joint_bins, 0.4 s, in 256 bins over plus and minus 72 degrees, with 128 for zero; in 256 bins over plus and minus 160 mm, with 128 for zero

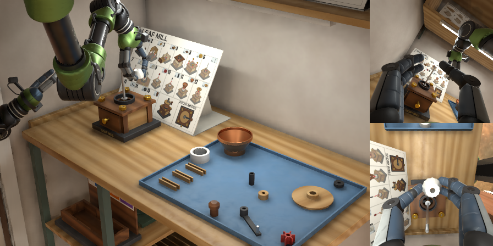R joints -38 22 93 -30 -90 -159, 540 28 225, -5 -28 -96, -100 -6 7, 28, tips 0 -23 145, 12 22 147, -12 22 146. L joints -3 -40 97 152 -75 -55, 334 182 247, 92 12 36, -6 -89 45, 30, tips 0 24 145, 12 -23 146, -12 -23 146. Torso joints 783. Base. Camera -571 -1283 880, 64 63 -44, 70 -72 -3

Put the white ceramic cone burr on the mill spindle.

121 140 112 128 131 132 26 128 128 128 128 128 128 128 128 128 127 128 128 128 128 128 60 128 128 128 128 128 128 128 128 128 128 128 128 128
